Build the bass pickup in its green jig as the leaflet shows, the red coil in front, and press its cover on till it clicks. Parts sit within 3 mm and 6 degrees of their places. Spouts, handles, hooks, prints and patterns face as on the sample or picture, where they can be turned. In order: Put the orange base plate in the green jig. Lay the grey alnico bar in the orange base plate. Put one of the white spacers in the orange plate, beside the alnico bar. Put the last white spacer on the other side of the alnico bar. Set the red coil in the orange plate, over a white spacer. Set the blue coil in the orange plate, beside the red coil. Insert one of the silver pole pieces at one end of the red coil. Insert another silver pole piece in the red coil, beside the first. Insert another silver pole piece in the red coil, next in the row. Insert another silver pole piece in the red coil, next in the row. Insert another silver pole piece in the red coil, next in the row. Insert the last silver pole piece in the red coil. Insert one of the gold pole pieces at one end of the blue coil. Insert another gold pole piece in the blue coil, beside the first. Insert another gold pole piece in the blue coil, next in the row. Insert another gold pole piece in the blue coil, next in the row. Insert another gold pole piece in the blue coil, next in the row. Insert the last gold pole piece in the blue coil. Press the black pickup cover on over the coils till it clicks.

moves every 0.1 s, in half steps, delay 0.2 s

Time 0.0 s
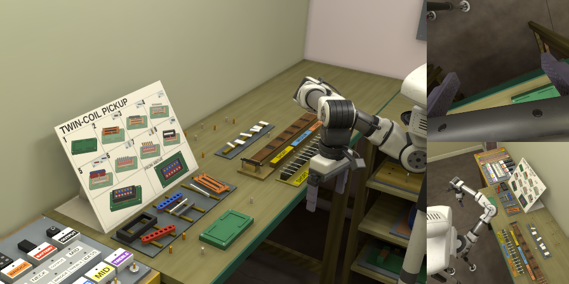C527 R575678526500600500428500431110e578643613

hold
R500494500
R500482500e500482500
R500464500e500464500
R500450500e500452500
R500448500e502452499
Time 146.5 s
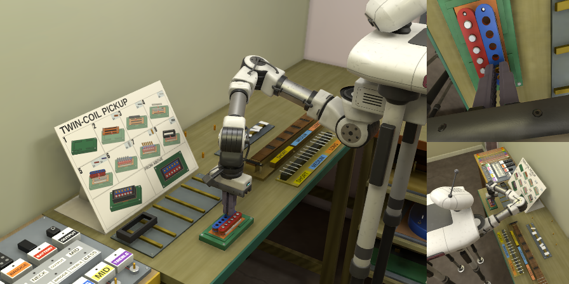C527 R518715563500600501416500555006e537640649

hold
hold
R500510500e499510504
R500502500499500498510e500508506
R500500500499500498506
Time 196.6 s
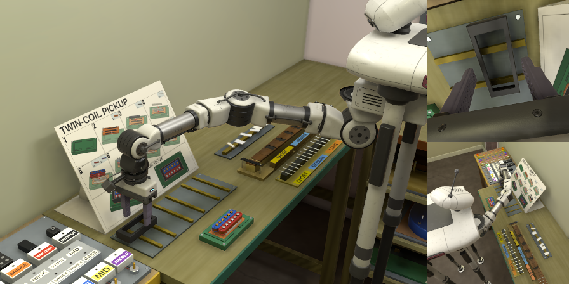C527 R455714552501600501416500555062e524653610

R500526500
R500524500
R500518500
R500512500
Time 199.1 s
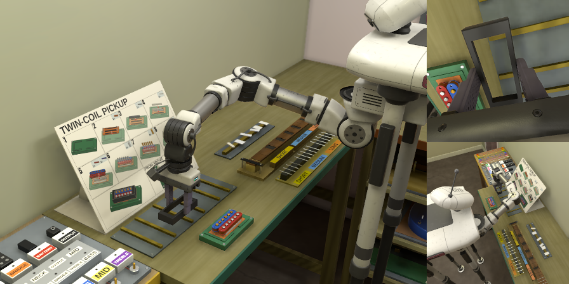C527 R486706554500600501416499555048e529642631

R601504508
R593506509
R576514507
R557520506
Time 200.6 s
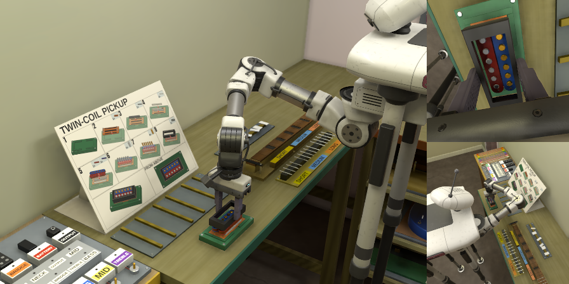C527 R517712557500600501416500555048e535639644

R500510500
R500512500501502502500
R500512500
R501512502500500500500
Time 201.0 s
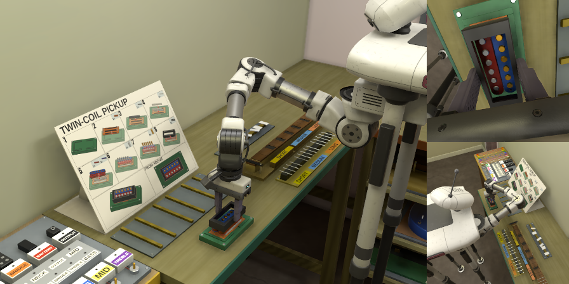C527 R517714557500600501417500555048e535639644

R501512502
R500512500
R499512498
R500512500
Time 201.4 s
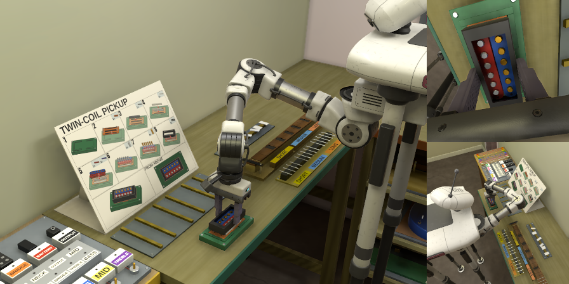C527 R517716557500600501417500555048e534640644

R500512500
hold
hold
hold
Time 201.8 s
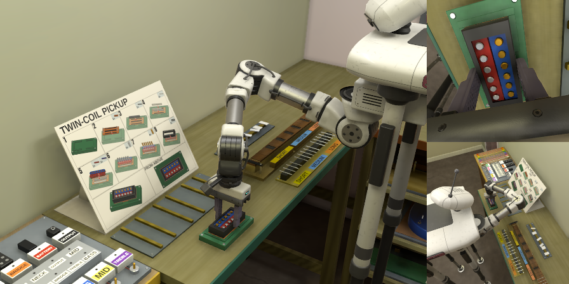C527 R517718557500600501417500555048e534641644

R500510500
R500518500
R500524500
R500528500
R500532500
R500536500
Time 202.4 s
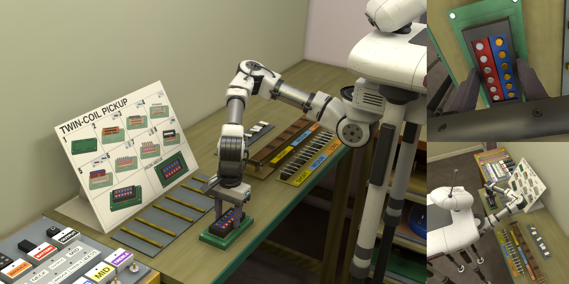C527 R517718557500600501417500555048e534642644

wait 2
R500518500
R500504500500500500510
R500500500500500500509
hold
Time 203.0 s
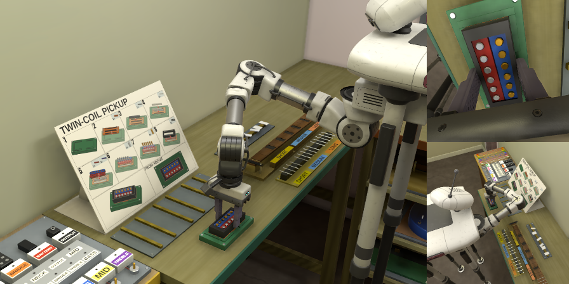C527 R517718557500600501417500555048e534642644

hold
R500498500
R500488500
R500476500
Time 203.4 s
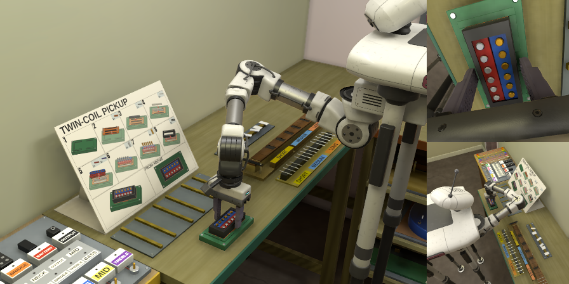C527 R517718557500600501417500555057e534642644

R500456500
R500440500
R500438500e509478502
R500446500
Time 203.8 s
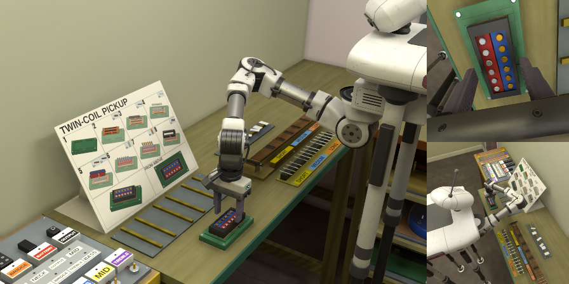C527 R517712557500600500417500555057e535639644

R500462500
R500476500
R500490500
hold
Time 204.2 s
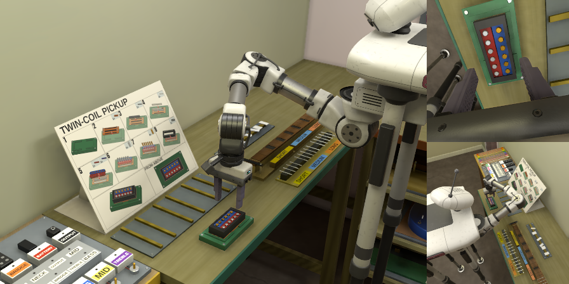C527 R517702557500600501417500555057e537635645

hold
hold
hold
hold
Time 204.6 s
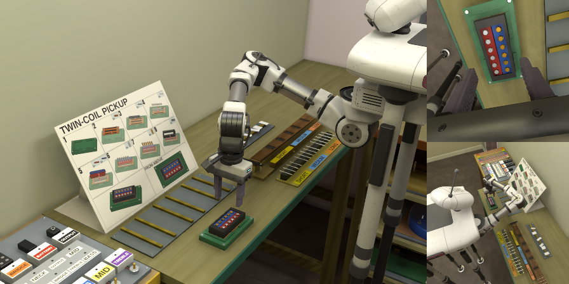C527 R517701557500600501417500555057e537634645

hold
hold
hold
hold
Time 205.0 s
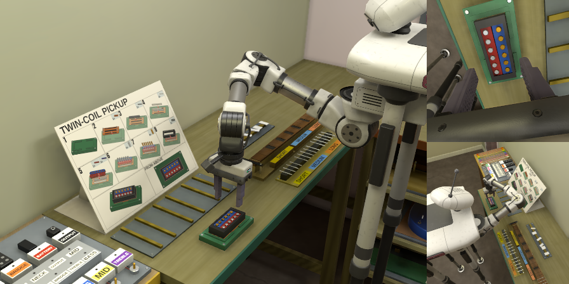C527 R517701557500600501417500555057e537634645

hold
hold
hold
hold
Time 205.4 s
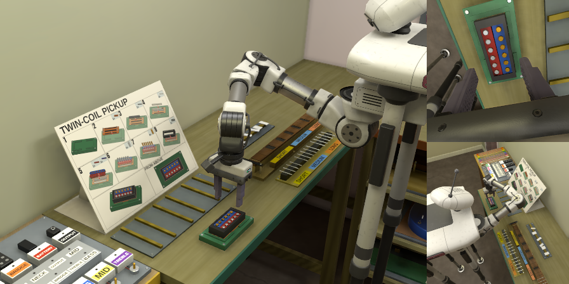C527 R517701557500600501417500555057e537634645

done
